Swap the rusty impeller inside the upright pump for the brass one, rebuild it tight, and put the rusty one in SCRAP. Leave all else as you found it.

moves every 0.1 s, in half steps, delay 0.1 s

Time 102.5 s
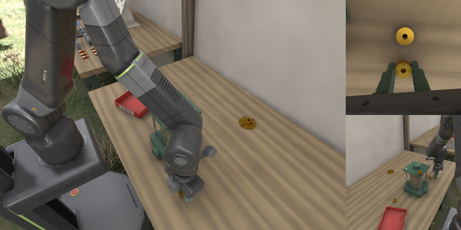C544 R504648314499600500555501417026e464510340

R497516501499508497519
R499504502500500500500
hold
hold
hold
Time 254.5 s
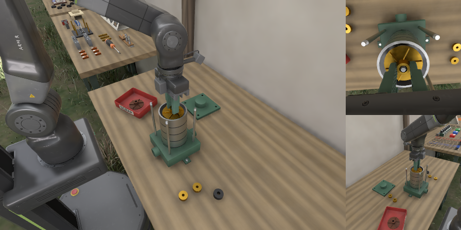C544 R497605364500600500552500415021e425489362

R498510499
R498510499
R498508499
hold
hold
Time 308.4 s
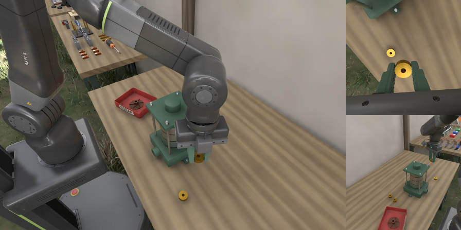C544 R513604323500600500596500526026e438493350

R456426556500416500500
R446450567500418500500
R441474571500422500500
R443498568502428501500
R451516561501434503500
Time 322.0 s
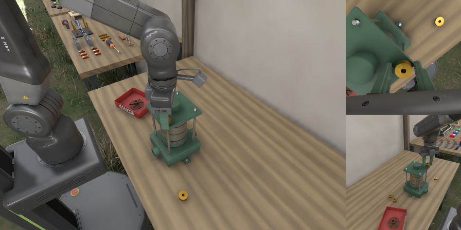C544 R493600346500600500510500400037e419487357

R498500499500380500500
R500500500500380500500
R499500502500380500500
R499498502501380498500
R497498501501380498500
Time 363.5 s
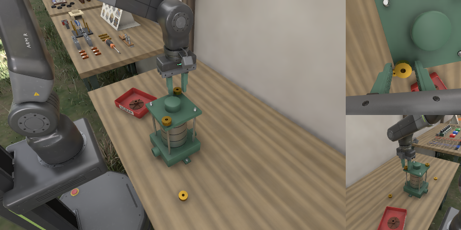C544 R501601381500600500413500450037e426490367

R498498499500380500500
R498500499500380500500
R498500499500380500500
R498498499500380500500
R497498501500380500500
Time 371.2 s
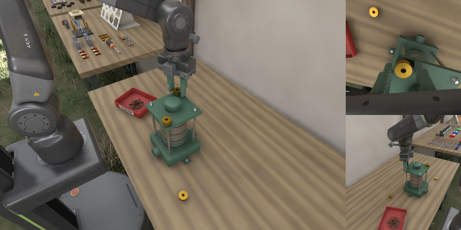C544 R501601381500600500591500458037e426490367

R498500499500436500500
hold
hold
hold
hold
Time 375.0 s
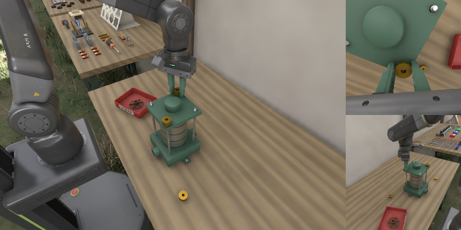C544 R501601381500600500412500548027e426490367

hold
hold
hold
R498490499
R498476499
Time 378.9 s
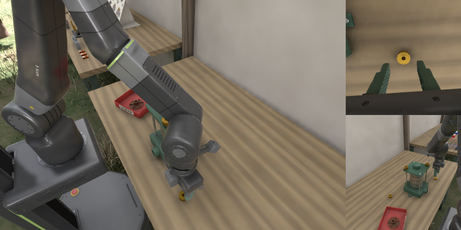C544 R503638314500600500552500415046e458505341

R500558500
R499550502498500499460
R497530501498500499460
R497508501500500500460
R497498501
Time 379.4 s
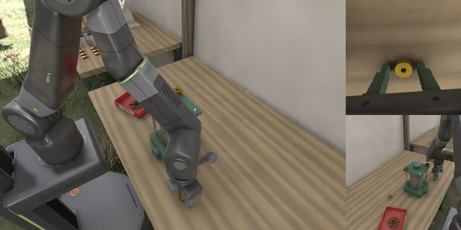C544 R504650314500600500552500415046e466511339

hold
R499498502500500500469
hold
hold
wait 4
R497478501500484500500
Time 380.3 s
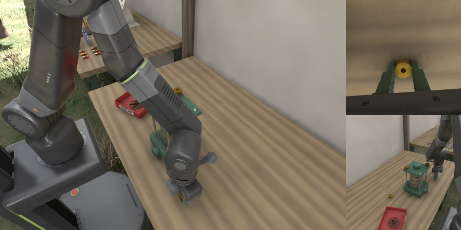C544 R504650314500600500552500415026e466511339

R497452501500464500500
R498426499498446499500
R499408502500432500500
R500398504500424500500
R500396509500422500500
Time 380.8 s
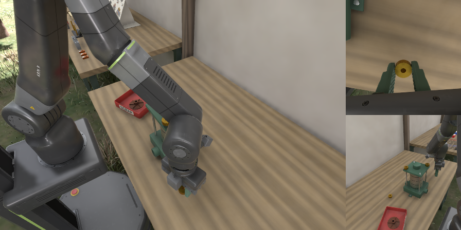C544 R504636314500600500580500440026e456503342

R501398516500422500500
R503398524500422500500
R508402533500420500500
R510408543500420500500
R513418558502422501500
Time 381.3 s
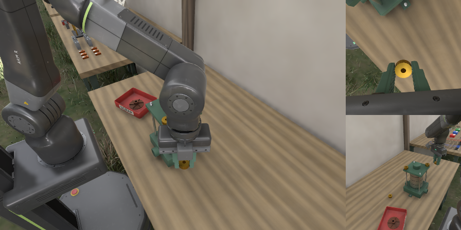C544 R505606320500600500599500517026e435492349

R516428571502422501500
R519444582500420500500
R519458590500422500500
R521476591500426500500
R520492589502430501500
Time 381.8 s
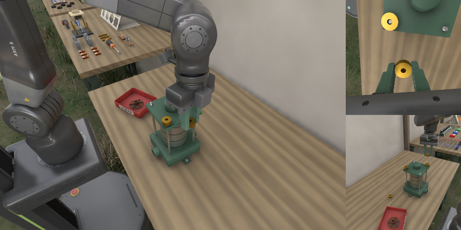C544 R510591341500600499562501579026e429490356

R519508582503434499500
R516520571501440498500
R511530548501450498500
R504536527500462500500
R499524511502478501500
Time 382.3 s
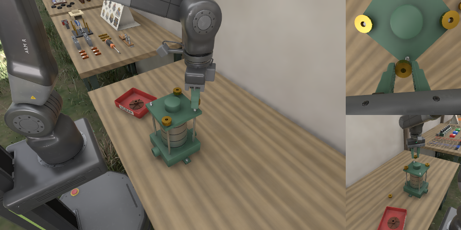C544 R515595359500600500511500599026e434492362

R498508504
R498498499
hold
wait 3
R497500501
R496504500
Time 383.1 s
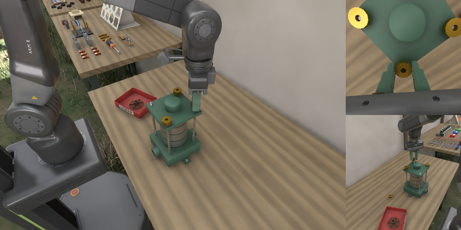C544 R515597360500600500505500600026e435492362

R496506498
R498508499
R497510501
R497508501
hold
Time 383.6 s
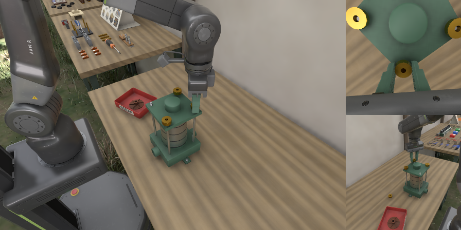C544 R514600360500600500505500600026e436492362

hold
R497502501500550500500
R497502501500600500500
R498502499500618500500
R498502499500620500500
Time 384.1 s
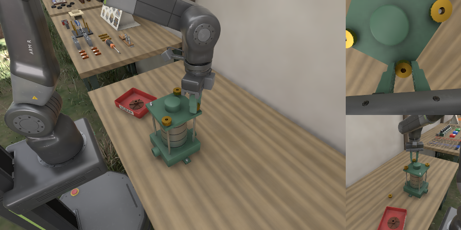C544 R514600360500600500549500587026e436492362

R498502499500622500500
R497502501500622500500
R497502501500622500500
R497502501500622500500
R497502501500622500500
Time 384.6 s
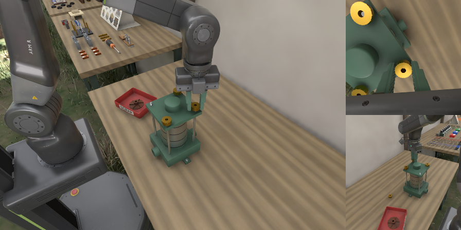C544 R514600360500600500599500483026e435492362

R497502501500622500500
R497502501500622500500
R497502501500622500500
R497502501500622500500
R497502501500622500500
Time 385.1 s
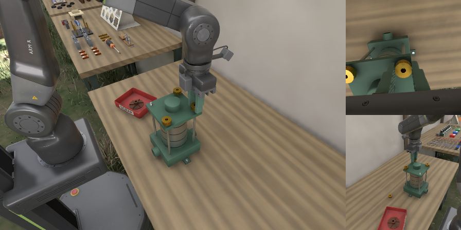C544 R514600360500600500538500407026e435492362

R497502501500622500500
R497502501502622501500
R497502501502622501500
R497502501500622500500
R497502501500622500500
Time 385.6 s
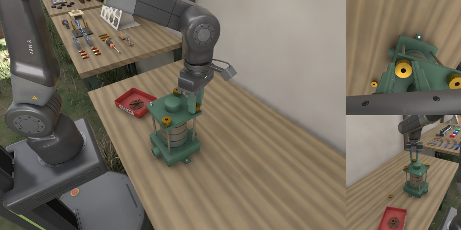C544 R514600360500600500425500434026e436492362

R497502501500622500500
R497502501500622500500
R497502501500622500500
R497502501500622500500
R497502501500622500500
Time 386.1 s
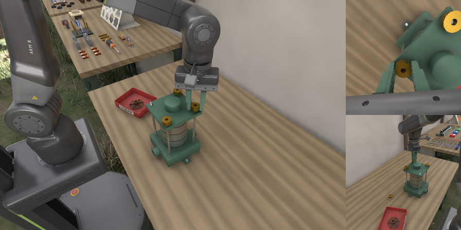C544 R514600360500600500408500539026e436492362

R497502501500622500500
R497504501500612500510
R497504501500572500500
R497502501500528500500
hold
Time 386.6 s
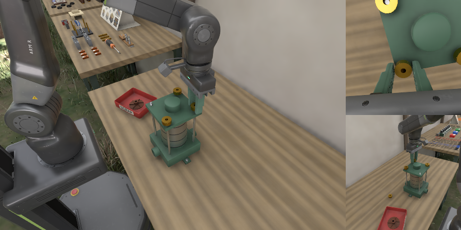C544 R514600360500600500460500592036e436492362

hold
hold
R498500499500450500500
R498500499500400500500
R498498499500382500500
R497498501500380500500
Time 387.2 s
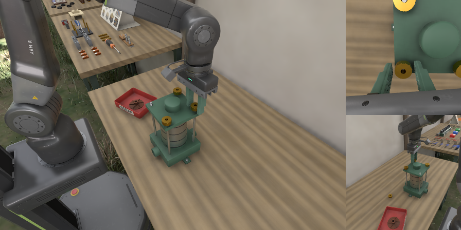C544 R514600359500600500423500564036e436492362

R497498501500380500500
R498498499500380500500
R498498499500380500500
R499498502500380500500
R499500502500380500500
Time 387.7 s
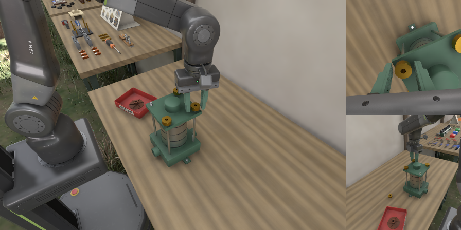C544 R514600359500600500409500459036e436492362

R498500499500380500500
R498498499500380500500
R497498501500380500500
R497498501500380500500
R497498501500380500500
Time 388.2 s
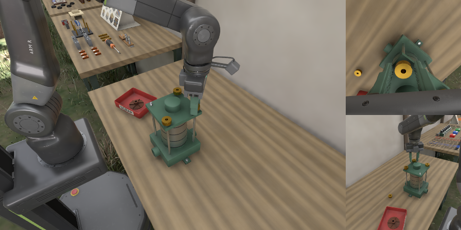C544 R514600360500600500497500400036e436492362

R498498499500380500500
R498500499500380500500
R498500499500380500500
R497498501500380500500
R497498501500380500500
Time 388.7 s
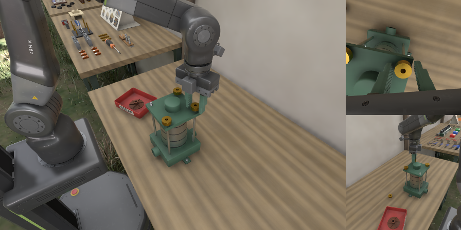C544 R514600359500600500583500444036e436492362

R497498501500380500500
R498498499500380500500
R498498499500378500500
R498498499501378498500
R497498501501380498500
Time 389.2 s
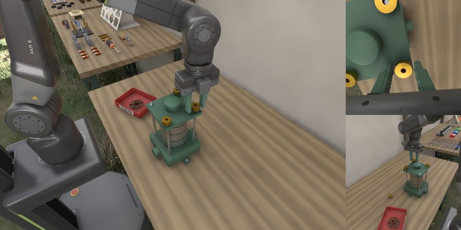C544 R514600359499600500580500560036e436492362

R497498501500380500500
R499500502500388500464
R500500500500430500500
hold
R497498501501496498500
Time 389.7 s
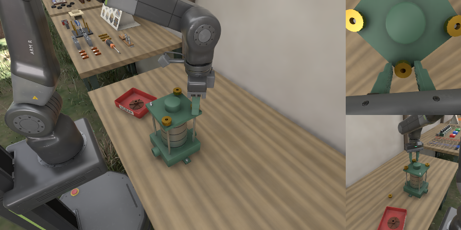C544 R515600360499600500505500600028e436493362

hold
hold
hold
hold
R497498501500550500500
R497498501500600500500
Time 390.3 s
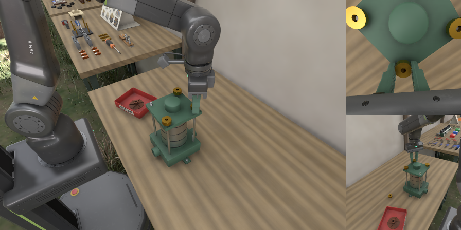C544 R515600359500600500519500598025e436492362

R497498501500618500500
R497498501500620500500
R497498501500620500500
R497498501500620500500
R497498501500620500500
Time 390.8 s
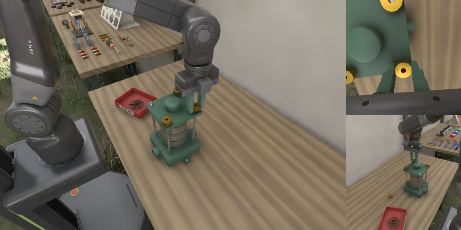C544 R514600359500600500596500527025e436492362

R497498501500620500500
R497498501500622500500
R499498502500622500500
R499498502500620500500
R499498502500620500500
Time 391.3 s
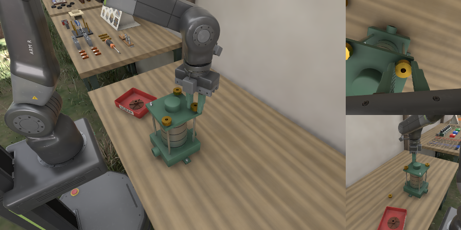C544 R514600359500600500566500425025e436492362

R499498502500620500500
R499498502500620500500
R500498500500620500500
R500498500500620500500
R500498500500620500500
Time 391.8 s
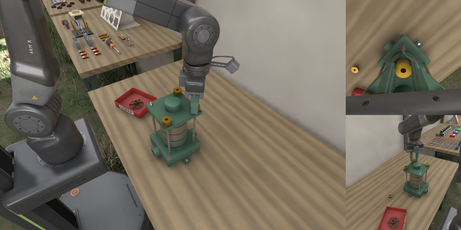C544 R514600360500600500471500404025e436492362

R500498500500620500500
R498498499500620500500
R498498499500620500500
R498498499500622500500
R498498499500622500500
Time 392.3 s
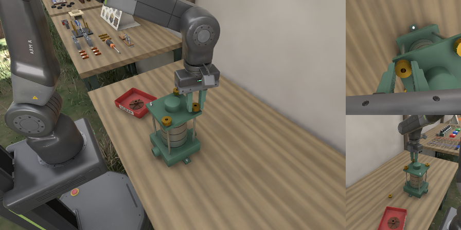C544 R514600360500600500400500495025e436492362

R498498499500620500500
R498498499500620500500
R498498499500620500500
R498498499500612500512
R498498499500570500500
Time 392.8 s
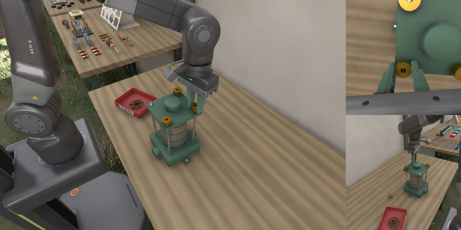C544 R515600360500600500450500587025e436492362

R498498499500526500500
hold
R497500501
hold
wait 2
R497498501500450500500
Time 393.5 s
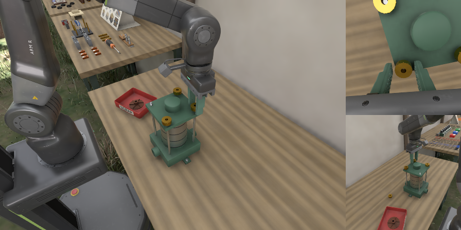C544 R515600360500600500461500592037e436493362

R497498501500400500500
R498498499500382500500
R498498499500380500500
R497498501500380500500
R497500501500380500500
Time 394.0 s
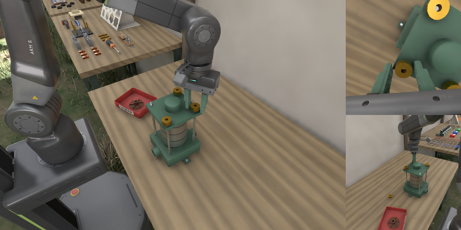C544 R514600359500600500403500524037e436492362

R498500499500380500500
R498498499500380500500
R497498501500380500500
R497498501500380500500
R497500501500380500500
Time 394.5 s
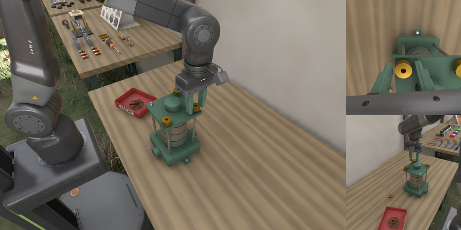C544 R514600360500600500428500431037e436492362

R498500499500380500500
R498498499500380500500
R498498499500380500500
R497498501500380500500
R497500501500380500500
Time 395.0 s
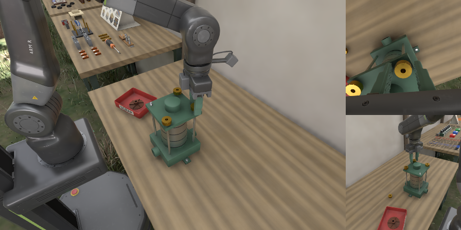C544 R514600359500600500530500405037e436492362

R497498501500380500500
R498498499500380500500
R498498499500380500500
R497500501500380500500
R499500502500380500500
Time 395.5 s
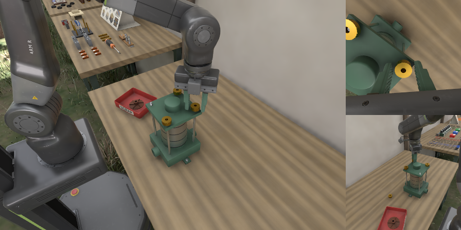C544 R514600359500600500599500486037e436492362

R500498500500380500500
R498498499501380498500
R497498501501378498500
R497498501500378500500
R498498499498388499463
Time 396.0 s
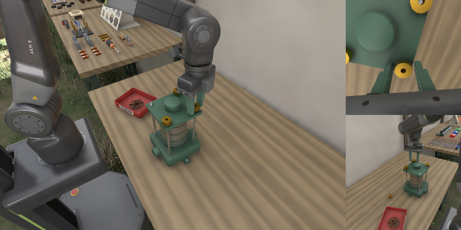C544 R514600360500600500555500583037e436492362

R498500499501430498500
hold
R497498501500496500500
hold
hold
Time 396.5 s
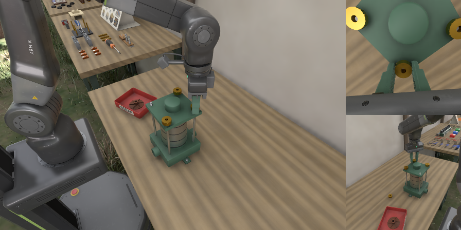C544 R514600360500600500505500600027e436492362

hold
hold
R497498501500550500500
R497498501500600500500
R497498501500620500500
R497498501500620500500
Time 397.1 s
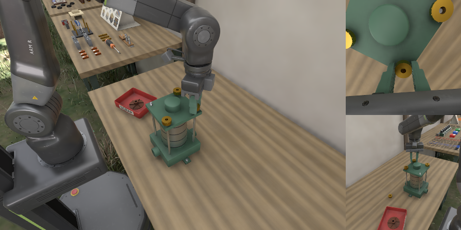C544 R514600360500600500559500581026e436492362

R497498501500620500500
R497498501500620500500
R497498501500620500500
R497498501500620500500
R497498501500620500500
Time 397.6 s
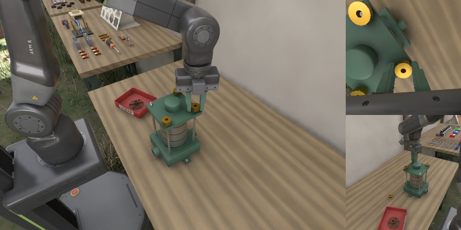C544 R514601359500600500598500482026e436492362

R497498501500620500500
R497498501500620500500
R497498501500620500500
R497498501500622500500
R497498501500622500500
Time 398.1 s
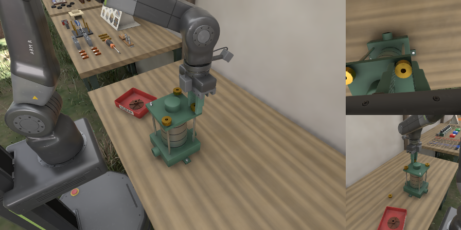C544 R514601360500600500537500407026e436492362

R497498501500620500500
R498498499500620500500
R498498499500620500500
R498498499500620500500
R498498499500620500500
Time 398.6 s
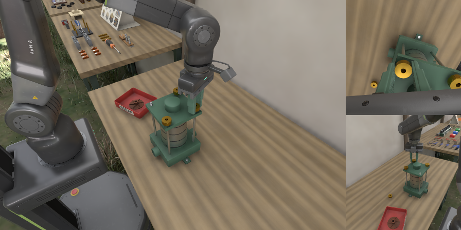C544 R514601360500600500425500434026e436493362

R498498499500620500500
R498498499500620500500
R498498499500620500500
R498498499500622500500
R498498499500622500500
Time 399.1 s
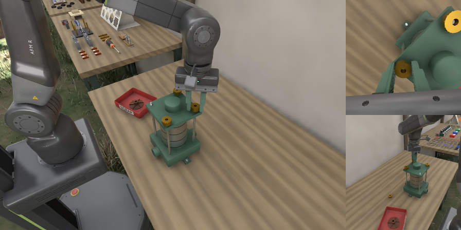C544 R514601360500600500404500528026e436493362

R498498499500620500500
R497498501500612500510
R497498501500570500500
R497498501500526500500
hold
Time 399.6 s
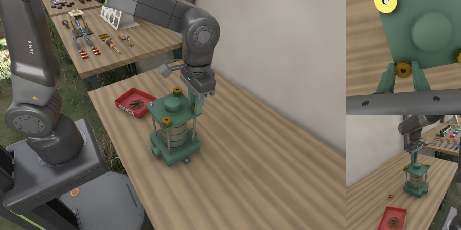C544 R514601360500600500461500592026e436492362

hold
hold
hold
hold
R498500499
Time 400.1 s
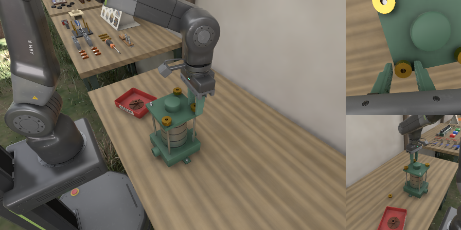C544 R514601359500600500461500592036e436492362

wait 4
R497498501500450500500
R497498501500400500500
R498498499500382500500
R498498499500380500500
R497498501500380500500
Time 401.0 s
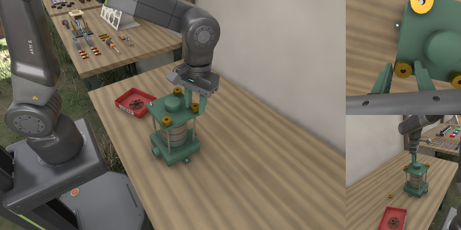C544 R514601359500600500411500546036e436493362

R497500501500380500500
R498500499500380500500
R500498500500380500500
R499498502500380500500
R497498501500380500500
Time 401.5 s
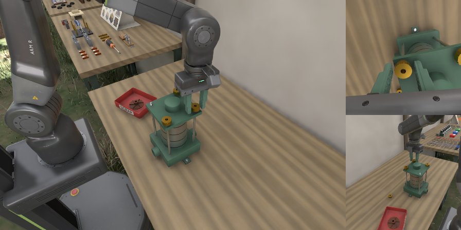C544 R515601360500600500420500440036e436493362

R497498501500380500500
R498498499500380500500
R498500499500380500500
R498500499500380500500
R497500501500380500500
